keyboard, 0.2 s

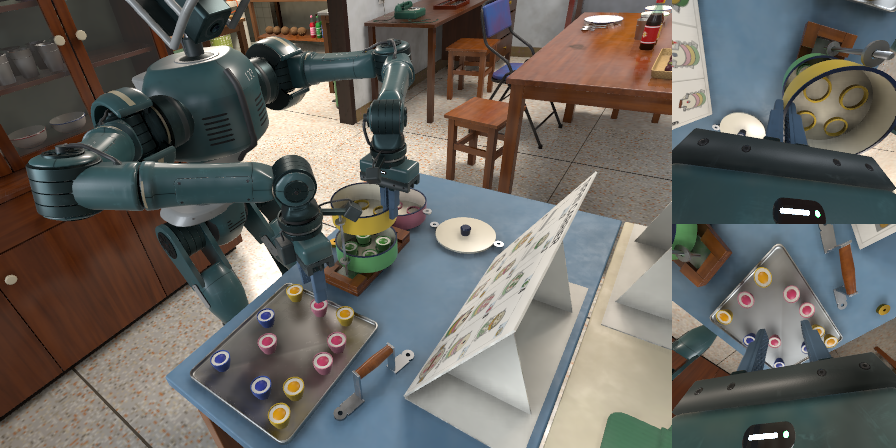R -94 503 542, 0 100 0, 46 0 -89, 46. L 61 502 746, -1 100 0, -79 -1 61, 4. Base. Camera 667, -6 57 82, 99 11 0

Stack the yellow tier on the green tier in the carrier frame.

L> a1 f4 x4
